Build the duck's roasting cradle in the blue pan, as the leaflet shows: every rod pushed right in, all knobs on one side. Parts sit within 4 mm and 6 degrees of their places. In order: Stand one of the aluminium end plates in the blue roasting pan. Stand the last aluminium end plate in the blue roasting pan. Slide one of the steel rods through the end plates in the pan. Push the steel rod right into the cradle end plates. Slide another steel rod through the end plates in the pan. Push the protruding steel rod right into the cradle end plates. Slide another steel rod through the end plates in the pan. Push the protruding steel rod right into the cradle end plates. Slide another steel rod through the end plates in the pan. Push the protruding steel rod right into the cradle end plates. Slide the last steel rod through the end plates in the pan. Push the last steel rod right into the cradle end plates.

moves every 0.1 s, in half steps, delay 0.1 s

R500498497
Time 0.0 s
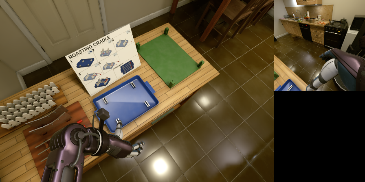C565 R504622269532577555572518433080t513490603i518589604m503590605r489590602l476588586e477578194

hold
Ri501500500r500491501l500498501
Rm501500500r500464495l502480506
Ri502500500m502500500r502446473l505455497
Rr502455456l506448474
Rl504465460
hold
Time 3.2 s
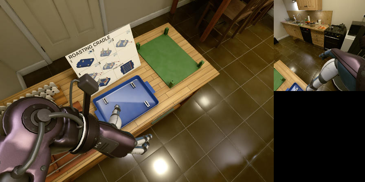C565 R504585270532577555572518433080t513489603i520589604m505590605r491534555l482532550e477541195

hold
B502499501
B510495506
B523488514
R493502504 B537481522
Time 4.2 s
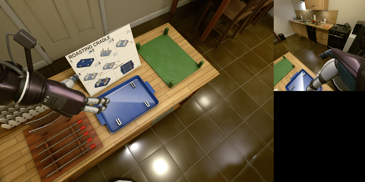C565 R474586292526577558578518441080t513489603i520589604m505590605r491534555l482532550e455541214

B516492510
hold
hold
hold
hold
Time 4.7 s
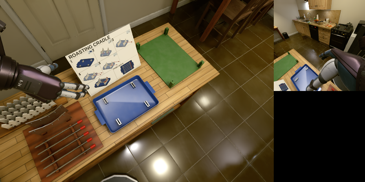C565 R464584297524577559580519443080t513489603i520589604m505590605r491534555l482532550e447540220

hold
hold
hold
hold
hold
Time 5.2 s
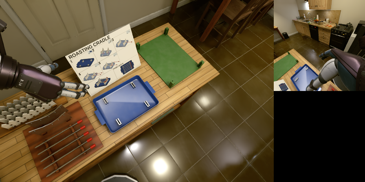C565 R464585298524577559580518443080t513489603i520589604m505590605r491534555l482532550e447541220

hold
R500500500500498497500t500501500i500499500m500499500
R509500508494494480500t500512501i500485501m500488500e473522508
R519500518485488461500e452540518
R528502529475482439500t500515501i500487500m500488500e446554531
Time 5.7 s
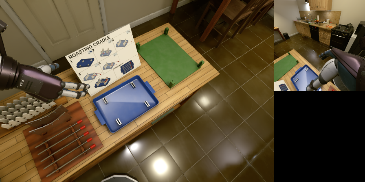C565 R465585299528577558583511445074t513495604i520581605m505584605r491534555l482532550e443544222

R531502537469476422500t500512500i500489500m500488500e453558538
R531502543460474408500t500513500i500488500m500488500e448572541
R527498544453476401500t500513500i500488500m500488500e439590539
R517492543449480397500t500512500i500488500m500488500e433606533
R506490541446486397500t500510500i500495500m500488500e437618529
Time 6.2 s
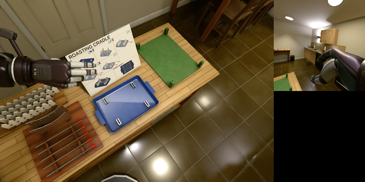C565 R473585309567559544574440469037t513515605i520562605m505566605r491534555l482532550e430562231

R493488540444492396500t500505500i500495500m500495500e446626526
R483490536446500397500t500503500i500497500m500495500e457628523
R473492535446506397500t500500499i500499500m500499500e470624521
R464496532447512396500t501509498i500495499m500494498r500500499l501501499
R454502531449518394500t500502500i500499500m500498500r500499500
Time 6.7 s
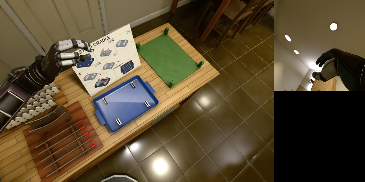C565 R471581318596504529501401512021t513522604i520556605m505556606r491534555l482532550e420591236

R449510528454522394500t500508499i500495499m500496499r500500499
R443518529460526394500t499497501i500501501m500501501r500500501e508598515
R437524526464530392500t500498500i500501500l500500501e513592515
R434532523470534392500e516586509
R433540519475536392500m500501500
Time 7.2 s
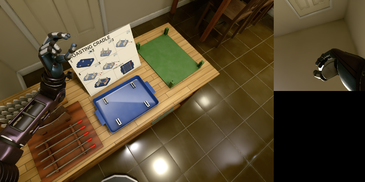C565 R456582326572434521435444551016t513525604i520554605m505554605r492534556l482533550e422614239

R431548518482536390500e530602506
R431556515489536389500e538608503
R432564511498534388500
R434570506504532388500
R438574502509530388500
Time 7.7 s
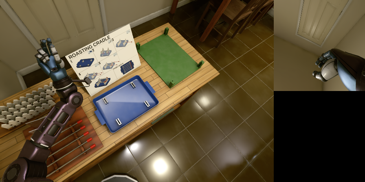C565 R437595330498402518436515576018t513524604i520555605m505555605r492534556l482533550e430637239

R441578499516528386500
R445582495523522388500e550560503
R447586492528518389500e548554501
R453586489532514390500e555554503
R456586483536508389500e571560503
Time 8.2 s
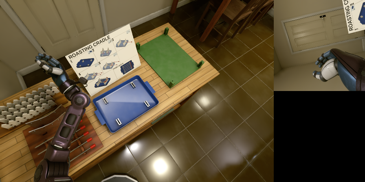C565 R420616330421440512484540590018t513524604i520555605m505555605r492534556l482533550e442652239

R458582477540502390500e588560509
R460580473542496391500e588552511
R459578464545490394500
R459574459546486395500
R457570452549482395500
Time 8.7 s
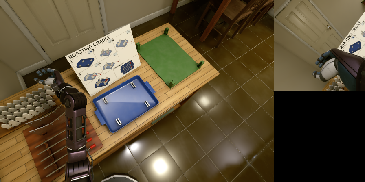C565 R409639324403524505507507599018t513524604i520555605m505555605r492534556l482533550e459663241

R457566449548478397500
R457566440551478397500
R456562436552478398500
R451560432558482401500e494510480
R448558432561486403500
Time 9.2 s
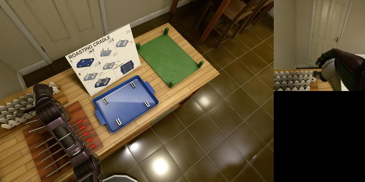C565 R400657311453586518479470593018t513524604i520555605m505555605r492534556l482533550e464665240

R442570421559490405500e466514449
R443582411552492406500e457514438
R453594409534490414500e457510440
R469596422512488426500
R486592454491492448500
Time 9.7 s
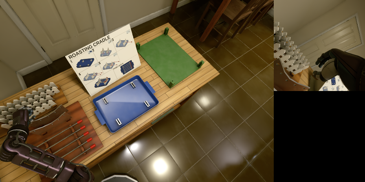C565 R390677293518583552443466575018t513524604i520555605m505555605r492534556l482533550e455668228

R498582482481496468500
R501564499481498482500
R503544500486500489500
R501520499491500495500
R501506499
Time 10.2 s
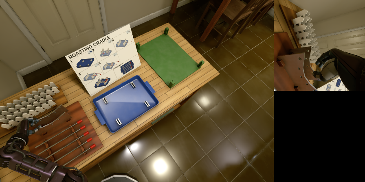C565 R390693290536583543435489576018t513524604i520555605m505555605r492534556l482533550e451666227

hold
hold
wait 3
R501498496
R501496496
hold
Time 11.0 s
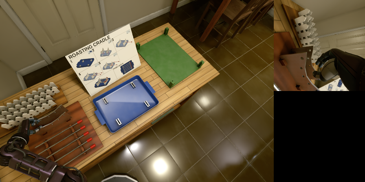C565 R390693290536583542435490576018t513524604i520555605m505555605r492534556l482533550e451666228

hold
hold
R507514501
R514532505
R523552511
R524564512
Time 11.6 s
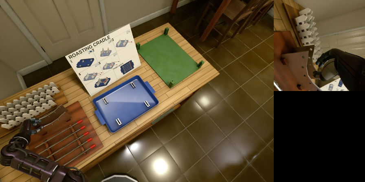C565 R391697290536583543435490576018t513524604i520555605m505555605r492534556l482533550e454667228

R524566512
R520560511
R516548507
R511536505
R507518501
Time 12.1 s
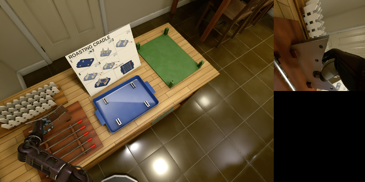C565 R396711293536583542435490576018t513524604i520555605m505555605r492534556l482533550e456668228

hold
hold
hold
Rt500504500i500496500m500495500
hold
Ri500496500m500495500
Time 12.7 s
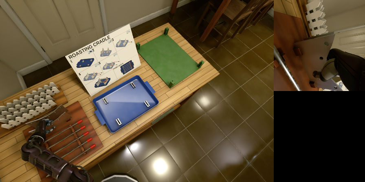C565 R397713294536583543435490576017t513524604i520554605m505554605r492534556l482533550e457669228

Rt500503501i500495500m500495500
Rm500495500
Rt500503500i500495500m500495500
Rt500505500i500495500m500495500
Rt499506500i500495500m500496500
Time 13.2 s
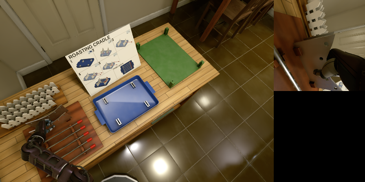C565 R397713294536583543435490576003t513530605i520547605m505545605r492534556l482533550e457669228

Rt500501500i500497500m500499500
Rt500505498i499498499m500497498r500500499l500500499
Rt501510496i498496498m499495497r500500497l500500498
Rt501512496
R500488500t501512496i499494498m499494497l501500498
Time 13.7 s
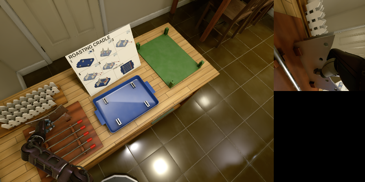C565 R397713294536583542435490576000t513531605i520544605m505544605r492534554l482533549e457669228

R499468499r500500498l501500498
R499442499r500500498
R500418497r500500498l500500498
R506406497500492500500
R513410498497480500500r500500498l500500498
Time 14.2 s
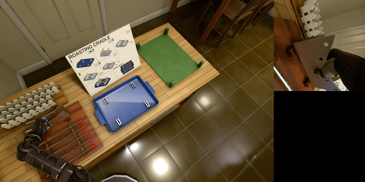C565 R397702294536583543435489575000t513531605i520544606m505543605r492534551l482533546e458669229

R520428499496468499500e537510513
R526450502494462497500e541512511
R526470502494460497500r500501498l500501498e549510515
R526478502496460499500e556504528
R527482503496460499500
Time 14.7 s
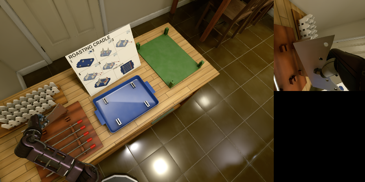C565 R401688294524585547417493555000t513531605i520544606m505543605r492534549l482534544e469671233

R530484503496460499500
R534488505496460499500r500501499l500501499e575486546
R538490506496460499500
R545490507496458499500
R550490508494458500500
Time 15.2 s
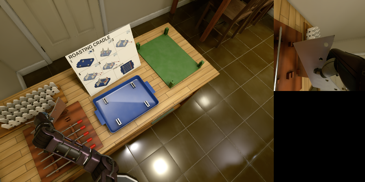C565 R408686296508586550403495524000t513531605i520544606m505543605r492535547l482535543e486668243

R557488512494460500500
R566488515496460502500
R576488519497460500500
R587490521499458501500
R600492525500460503500e595446515
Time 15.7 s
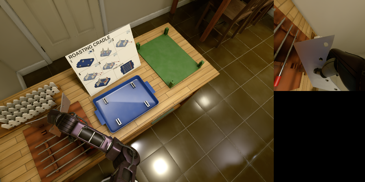C565 R423683299491587548401496490000t513531605i520544606m505543605r492535547l482535543e509657251

R608498528503462503500e588454500
R616504532504462504500e573466489
R617512533507462504500e556478484
R614524533507464504500
R613538535509468505500
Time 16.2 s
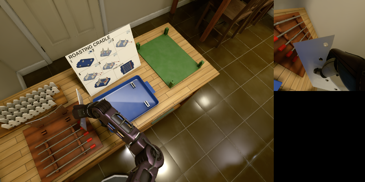C565 R449684306473585545410493458000t513531605i520544606m505543605r492535547l482535543e525650249

R606550534509472505500
R597562534509478505500
R580566531507486504500e491494516
R565564528506494503500e488488522
R549552521504498501500e485490522
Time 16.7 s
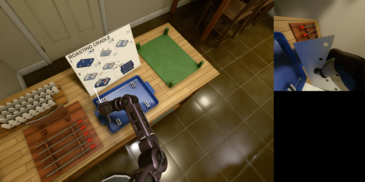C565 R471697315459580544420492441000t513531605i520544606m505543605r492535547l482535543e525650250

R533536515503500500500
R519520507
hold
R501502499501500499500
hold
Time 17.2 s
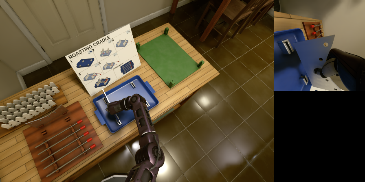C565 R477703318459579545420493440000t513531605i520544606m505543605r492535547l482535543e522649252

hold
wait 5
R497496497
Rt500511496i498494497m500495498r499501499
hold
hold
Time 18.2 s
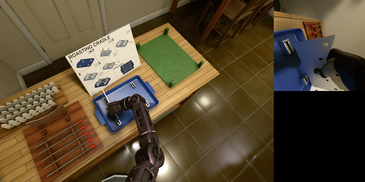C565 R477703318459579546420493440000t513531605i520544605m505544606r491536547l482535543e522649252

R498500496
R498504496500496497500
R497508494501494496500
R497510494501492496500
R497510494501492496500e490492513
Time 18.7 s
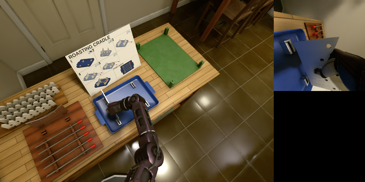C565 R477705317459580544422495438000t513531605i520544605m505544606r491536547l481535542e521649252

R498508496e493490513
R500508497e495492511
R500508497e493500507
R500510497
R498510496
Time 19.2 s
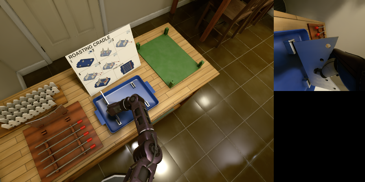C565 R477708317459580544423496436000t513531605i520544605m505544606r491536547l481535542e520648254

R500508494
R501506493
R503506494499500499500
R503508494
R501510496497500497500
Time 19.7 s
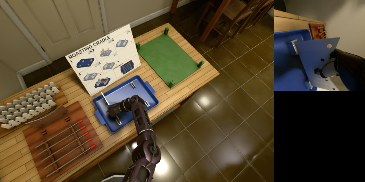C565 R477710317459580543423496436000t512531605i520544605m505543606r491536547l481535542e519649254

R498512496496500496500
R500496497500500500500
R503494494
hold
hold
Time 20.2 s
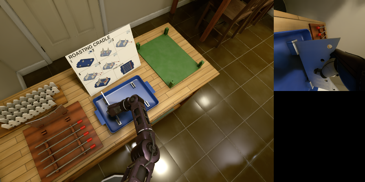C565 R477710317460581543423496436000t512531605i520544605m505543606r491536547l481535542e519649254

hold
hold
R501488493t501512496i499495499m500494497
R501478493
R501472493
R500472497
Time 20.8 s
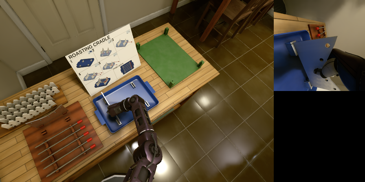C565 R477707316460581543423496436000t513531605i520544606m506543606r491536547l481535542e521648253

R499480499
hold
R499494499
hold
hold
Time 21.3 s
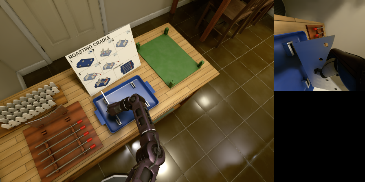C565 R477705316459581543423496436000t513531605i520544606m506543606r491536547l481535542e523648253

hold
hold
R499500499501500501500
R496502502502500504500
R496506502500500506500
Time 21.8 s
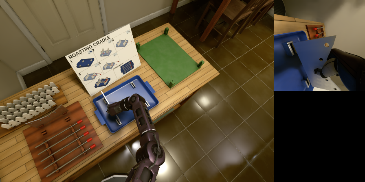C565 R477705316459580543423495436000t513531605i520544606m506543606r491536547l481535542e522648253

R496508502502500504500
R497510500
R499510499
R498510496
R500510494
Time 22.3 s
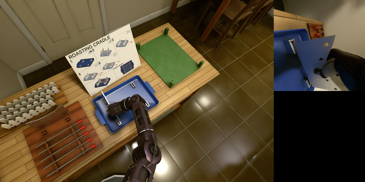C565 R477708317457579544424494436000t513531605i520544606m506543606r491536547l481535542e519649254

R503508494t502512496
R503506494
R501506493499500499500
R500506494
R498508496496500499500
